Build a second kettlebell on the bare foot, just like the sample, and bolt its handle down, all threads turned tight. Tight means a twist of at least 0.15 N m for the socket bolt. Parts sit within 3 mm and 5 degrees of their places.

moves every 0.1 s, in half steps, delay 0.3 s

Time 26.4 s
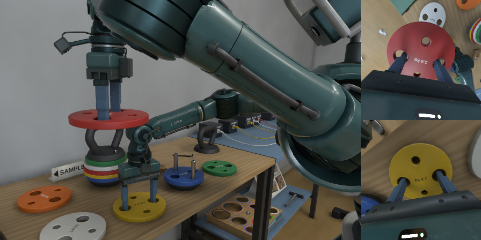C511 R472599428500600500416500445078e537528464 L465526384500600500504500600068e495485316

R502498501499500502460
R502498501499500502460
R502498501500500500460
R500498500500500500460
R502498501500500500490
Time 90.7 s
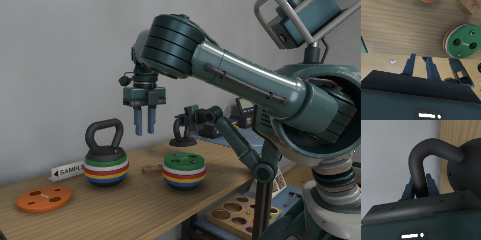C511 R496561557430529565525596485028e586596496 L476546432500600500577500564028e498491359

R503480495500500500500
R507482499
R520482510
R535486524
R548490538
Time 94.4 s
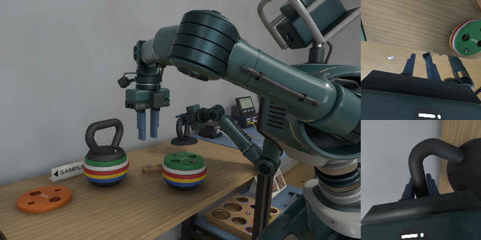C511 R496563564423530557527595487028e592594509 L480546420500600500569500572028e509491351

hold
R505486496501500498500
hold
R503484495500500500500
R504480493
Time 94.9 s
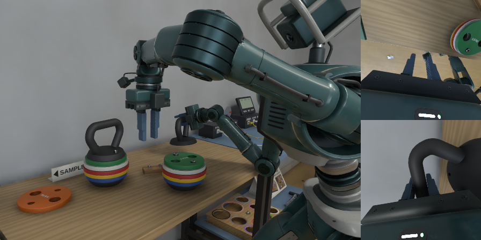C511 R495563563423530556527595487028e592594509 L480546419500600500569500573028e510491350

R504480493
hold
hold
hold
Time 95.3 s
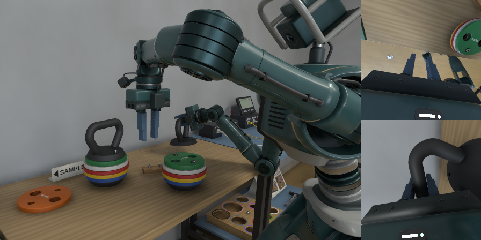C511 R495563563423531556528595486028e592594509 L480546419500600500569500573028e510491350

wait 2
R505486496501500498500
hold
R505484496500500500500
hold
R504480493
R504476493 L502494496
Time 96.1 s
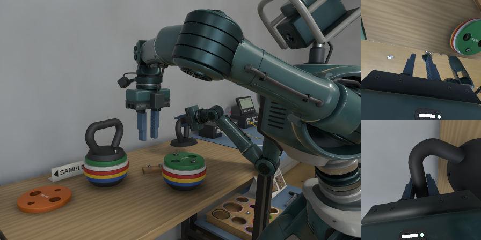C511 R496564564424532556529595486028e592594509 L480546419500600500569500573028e510491350

R503462495e495480504 L502480496e500482500
R503444495e495462504 L504464497e500464500
R503432495e497452505 L504454497e500454500
R504440493e497456505 L503458495e500458500
R504452493e498468504 L502470496e500470500
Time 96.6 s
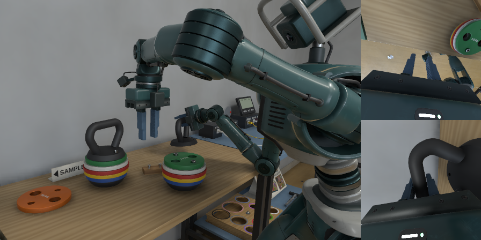C511 R496563564424532556529595486028e592593509 L480544419500600500569500573028e510490350

Re501488498
hold
R505480496
hold
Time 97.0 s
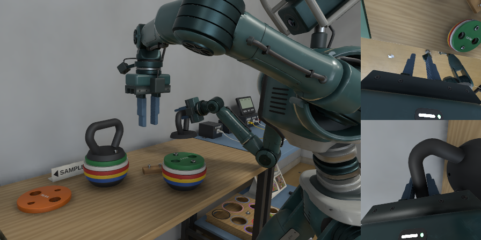C511 R495554563424531556528595486028e592584509 L480536419500600500569500573028e510482350

hold
L498512513500502500500
L495530531500504500500
L491548554502508501500
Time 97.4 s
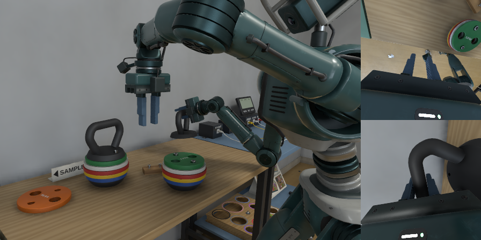C511 R496554564424532556529595486028e592584509 L480536419500600500569500573028e510481350

R503480495 L488560568502510501500
L487566574502510501500
L488564572502510501500
L490550555501508503500
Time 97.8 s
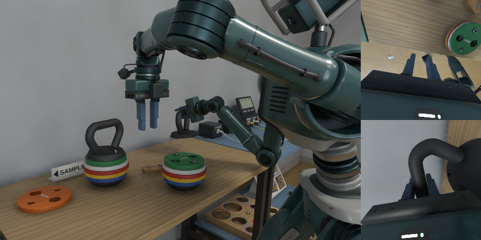C511 R496554564424532556529595486028e592584509 L479542426500600500571500571028e507484356

L494534538
L497516519502502501500
hold
hold
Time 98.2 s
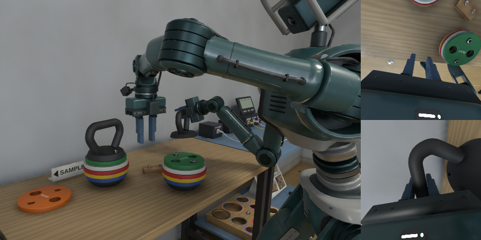C511 R496554564424532556529595486028e592584509 L476555440500600500576500565028e503492370

hold
hold
hold
R502474470502482501500
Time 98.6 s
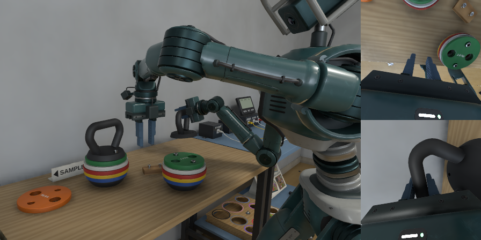C511 R496554564424531556529595486028e592584509 L475557443500600500576500565028e503493373

R500468444502462501500
R501464424501450503500
R501464420501448503500
R501464418501446503500
R502464416503444504500
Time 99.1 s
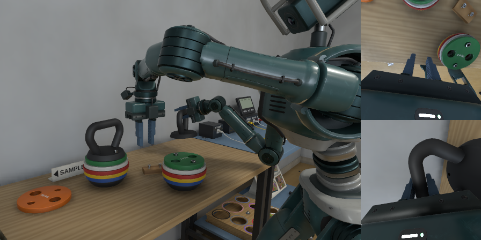C511 R495553559417531546530595490028e597582513 L475557443500600500576500565028e503493373

R505464415503444504500
R507466416503444504500
R508466419503446504500e516460553
R509466421501446503500
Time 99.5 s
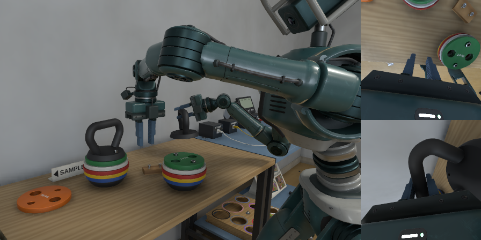C511 R495550543405530511530595501028e609575524 L475557443500600500576500565028e503493373

R511466420501444503500
R512468423499446502500
R515470422498446504500
R515474422498446504500
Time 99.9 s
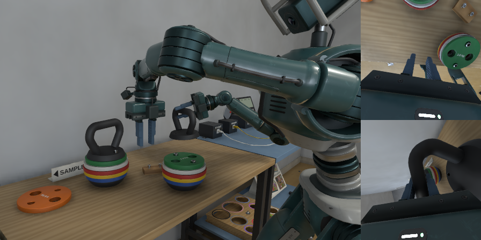C511 R496546526408528474525596513028e613567535 L475557443500600500576500565028e503493373

R516478425499446502500
R517478428499446502500
R517480428499446502500
R518482426497446501500
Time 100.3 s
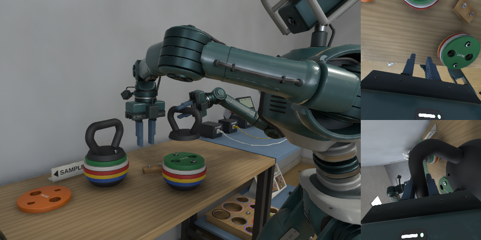C511 R498543510425526440516596521028e607562542 L475557443500600500576500565028e503493373

R518484429497446501500
R520484429497446501500
R518486433497448501500
R518486433497448501500
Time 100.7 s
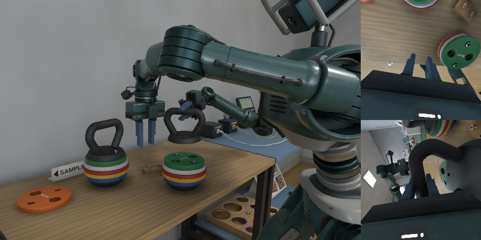C511 R501542494454524415506597524028e594561546 L475557443500600500576500565028e503493373

R518484433497446501500
R518482433497446501500
R517484437497448501500
R516486443497452501500
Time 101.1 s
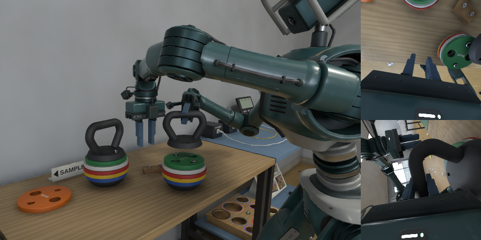C511 R504542480490523403496597523028e578562543 L475557443500600500576500565028e503493373

R513496457497464501500
R510504471497476501500
R506502488500488500500
hold
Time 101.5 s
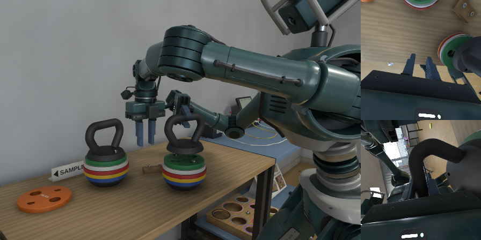C511 R507542466528521406488598518028e559562534 L475557443500600500576500565028e503493373

hold
R502486501499500502500
R502486501
hold
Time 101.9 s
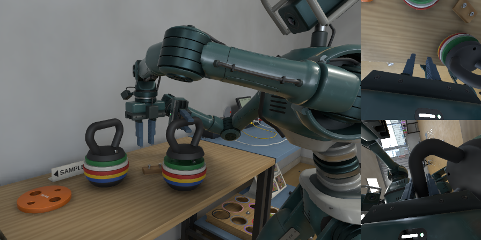C511 R509545462538520410486598516028e555563530 L475557443500600500576500565028e503493373

R502486501501500503500
hold
hold
hold
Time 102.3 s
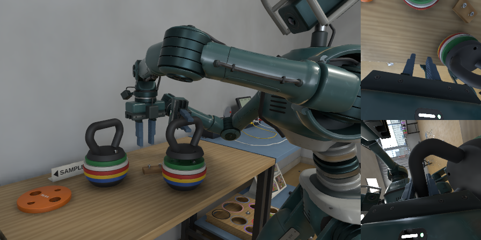C511 R508545462538520410486598516028e555563530 L475557443500600500576500565028e503493373

hold
R504490502
R503492504
R503492504
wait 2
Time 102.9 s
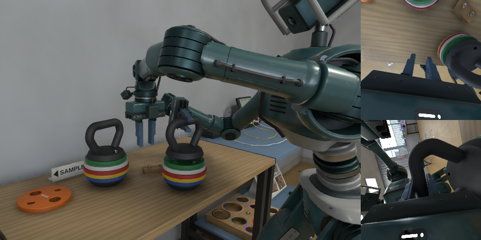C511 R508545463538521410485597517028e555563531 L475557443500600500576500565028e503493373

R502498501500502500500
R501508503500504500500
R501510503
R501504503
R504504502
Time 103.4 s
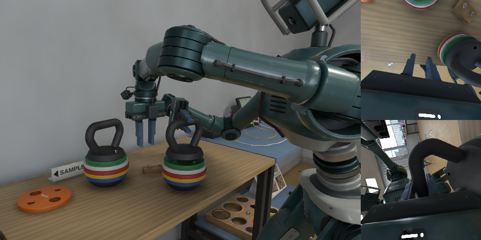C511 R508546463537521410485597517028e556563531 L475557443500600500576500565028e503493373

R504504502
hold
R503500499
hold
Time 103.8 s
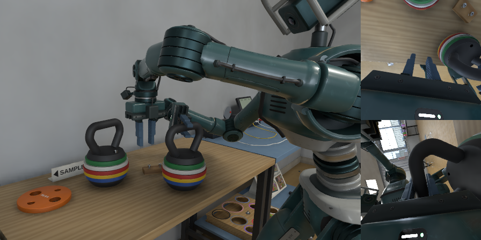C511 R508550463536520409485598516028e558565531 L475557443500600500576500565028e503493373

hold
R504508497501498498534
hold
R503508499503500499500
L500500500
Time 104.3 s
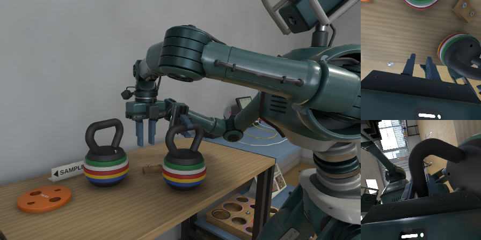C511 R508550463536520409485598516028e558565530 L475557443500600500576500565028e503493373

hold
hold
hold
hold
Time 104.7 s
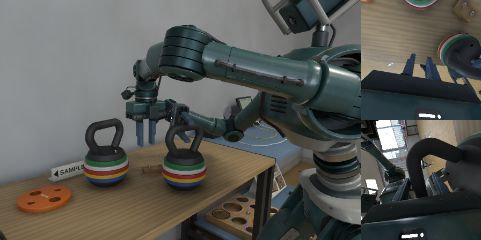C511 R509551463536521409485598516061e558565530 L475557443500600500576500565028e503493373

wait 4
R497502501
hold
hold
hold
R490494524 L500480500500500500480
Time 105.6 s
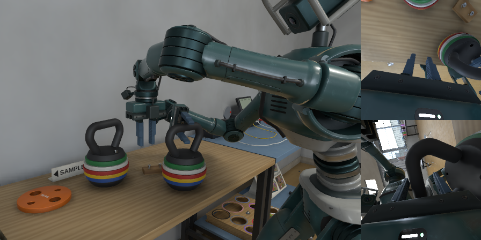C511 R508551463536521409486598517062e558565530 L475557443500600500576500565028e503493373

R480488548 L500460500e506474501
R475484566502498501500 L500450500
R478484565508496502500 L500456500
R488482550519492507500e476458526 L500474500
R501480534532488512500
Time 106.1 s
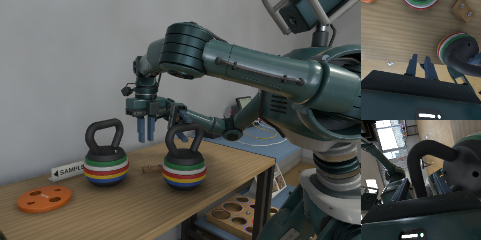C511 R506550468536521409485597517062e557563532 L475553443500600501576500565015e503491373

R508480533554484514500e467426539
R501484541569486515500e463394551 L500500500
R471500548571502518500e472386551
R437520549564522524500e483402538
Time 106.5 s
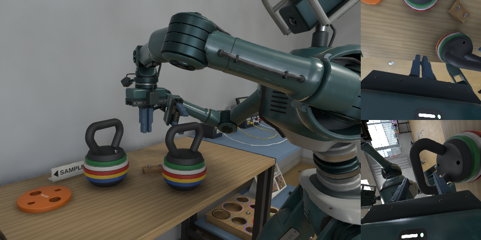C511 R504546479539534414479594528062e552555536 L475547443500600501576500565007e504488373

R399536545554542534500e491436522
R372540545548552547500
R357526551540552558500
R352504557538546566500
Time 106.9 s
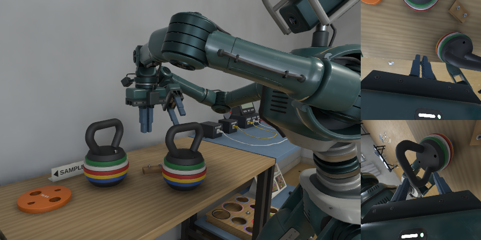C511 R498547487531574441470567568062e546534546 L475547443500600500576500565007e504488373

R351482563534540574500
R355464561533532577500
R365440554532522582500
R376418540532510583500
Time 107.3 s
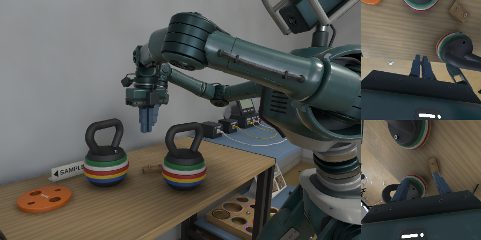C511 R470552498481592465481532593062e545529547 L475547443500600500576500565007e504488373

R395402512532492583500
R416398484532478579500
R441406452533464573500e503494504
R462420429534454566500e506470514
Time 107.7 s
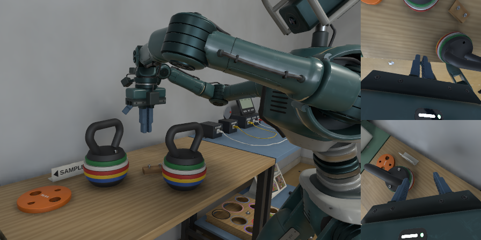C511 R442540509430571491489501599062e544528546 L475547443500600500576500565007e504488373

R487444415532446552500e506450519
R505466406531442540500e504434518
R519490411528446528500e499420511
R526514423526454515500e499404506 Le500494500
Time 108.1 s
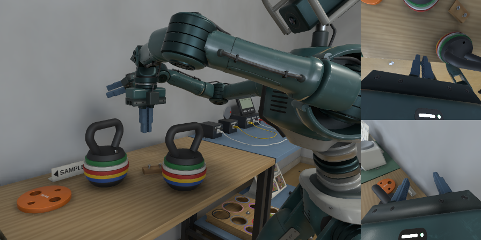C511 R428521502406529484475469592062e543526547 L475547443500600500576500565007e504488373

R531528435523460507500
R534534443522462505500
R539542446527460500500
R550560451531458496500e485402463
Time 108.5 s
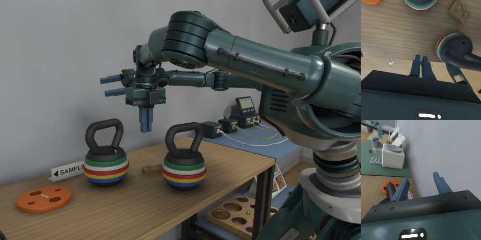C511 R431518484412516455455444569062e544510549 L475547443500600500576500565007e504487373

R557576459534458490500e484426461
R567600465541452485500e481446459
R582618472553446480500e474452453
R590634494558446474500e473464452
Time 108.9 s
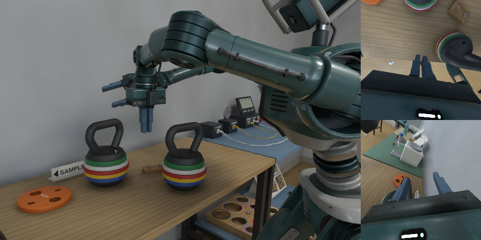C511 R439526474427525436440432542062e542490545 L475547443500600500576500565007e504487373

R592636522562452471500e474478458
R586628546563460469500e478498473
R579618565563466469500e481512484
R571606581565470470500e480518486
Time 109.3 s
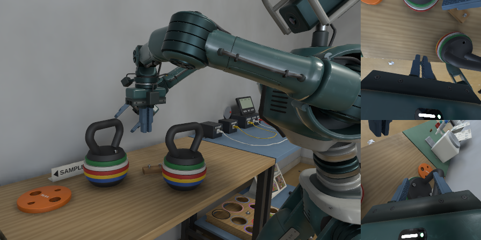C511 R455550468457557430425435493062e537481536 L475547443500600501576500565007e504487373

R562590594565476473500e483520489
R553574594560480475500e481520488
R541556575548484480500e485520490
R528538550533488488500e487516491
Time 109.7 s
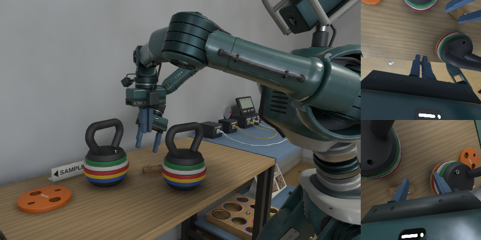C511 R472575482489589457421465449062e533482532 L475547443500600500576500565007e504488373

R513520522516494495500
hold
hold
hold
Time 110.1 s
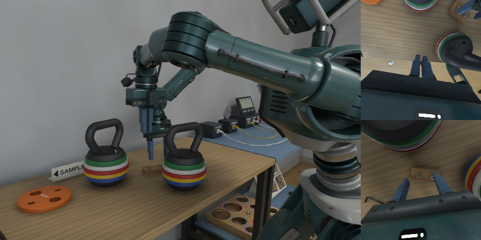C511 R481587498505599490425498434062e530486530 L475547443500600500576500565007e504488373

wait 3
R501500498 L499500502
R501502498 L498500504
hold
hold
